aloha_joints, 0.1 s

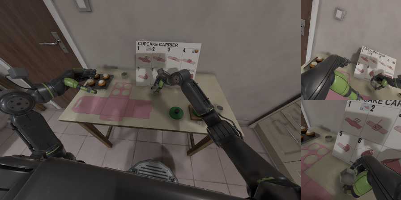R joints 50 7 -42 78 42 -67 37, 578 63 61, -13 45 -88, 96 27 -1, 30, tips 15 16 124, 15 77 126, 6 45 63, -10 42 57, -22 41 51. L joints 5 25 46 137 71 -86 50, 389 316 245, 46 -76 -46, -88 -44 -16, 96, tips 15 12 123, 21 -106 124, 4 -106 125, -13 -107 122, -28 -104 102. Torso joints 369. Base. Head 10 51. Camera 97 15 532, 62 11 -78, 17 -99 0
[0.080, 0.444, 0.810, 2.392, 1.247, -1.506, 0.871, 1.00, 0.015, 0.012, 0.123, 0.021, -0.106, 0.124, 0.004, -0.106, 0.125, -0.013, -0.107, 0.122, -0.028, -0.104, 0.102, 0.869, 0.125, -0.734, 1.364, 0.738, -1.170, 0.638, 0.32, 0.015, 0.016, 0.124, 0.015, 0.077, 0.126, 0.006, 0.045, 0.063, -0.010, 0.042, 0.057, -0.022, 0.041, 0.051, 0.369, 0.000, 0.000, 0.000, 0.172, 0.888]

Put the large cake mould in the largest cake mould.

[0.080, 0.444, 0.810, 2.394, 1.247, -1.506, 0.872, 1.00, 0.015, 0.012, 0.123, 0.021, -0.106, 0.124, 0.004, -0.106, 0.125, -0.013, -0.107, 0.122, -0.028, -0.104, 0.102, 0.903, 0.175, -0.694, 1.471, 0.779, -1.279, 0.669, 0.16, 0.016, 0.030, 0.122, 0.016, 0.062, 0.123, 0.006, 0.045, 0.063, -0.010, 0.042, 0.056, -0.022, 0.042, 0.051, 0.369, 0.000, 0.000, 0.000, 0.172, 0.888]
